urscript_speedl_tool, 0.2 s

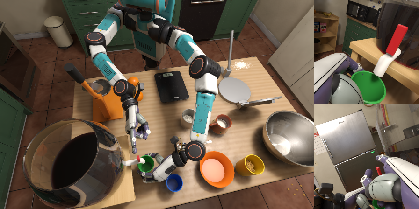R -5 574 206, 77 40 -49, -43 -25 -87, 0, tips 33 78 95, 26 140 92, 5 29 74, -9 26 71, -20 29 68. L -34 686 126, -76 58 31, 38 0 92, 53, tips 16 -12 123, 21 -79 123, 4 -79 123, -12 -77 119, -28 -76 108. Camera 1694, 3 86 52, 100 -3 0

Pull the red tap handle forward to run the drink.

speedl(in_tool([-0.004, 0.027, 0.030, 0.03, 0.03, 0.01]), a=5) # right
rq_move(255) # right
set_thumb([0.000, 0.000, 0.000]) # right
set_index([0.000, 0.000, 0.000]) # right
set_middle([0.000, 0.000, 0.000]) # right
set_ring([0.000, 0.000, 0.000]) # right
set_little([0.000, 0.000, 0.000]) # right
speedl(in_tool([0.001, 0.003, 0.002, -0.16, -0.01, 0.11]), a=5) # left
rq_move(150) # left
set_thumb([0.000, 0.000, 0.000]) # left
set_index([0.000, 0.000, 0.000]) # left
set_middle([0.000, 0.000, 0.000]) # left
set_ring([0.000, 0.000, 0.000]) # left
set_little([0.000, 0.000, 0.000]) # left
